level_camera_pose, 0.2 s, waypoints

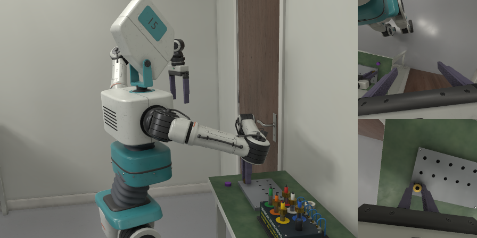R 259 622 1435, 0 100 0, 19 0 -98, 26. L -12 309 1732, 0 100 0, -46 0 89, 128. Base. Camera 652, -1 23 97, 100 5 0
R565655609500600500519500402026 L497577683500600500454500589128 B500500500

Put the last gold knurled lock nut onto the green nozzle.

R565655608500600500522500403020
